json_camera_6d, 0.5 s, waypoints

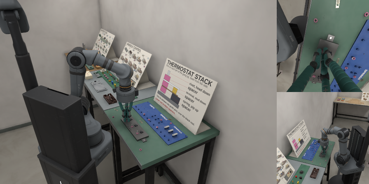R -66 157 1152, 1 88 48, 3 -48 88, 10. Base. Camera 713, -1 -88 -48
{"arm": {"position": [-0.066, 0.157, 1.152], "rotation": [-0.999, -0.004, 0.032, 0.030, -0.482, 0.876], "gripper": 0.010}, "base": [0.000, 0.000, 0.000]}

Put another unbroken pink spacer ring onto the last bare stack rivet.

{"arm": {"position": [-0.066, 0.157, 1.152], "rotation": [-0.999, -0.004, 0.033, 0.030, -0.482, 0.876], "gripper": 0.025}, "base": [0.000, 0.000, 0.000]}
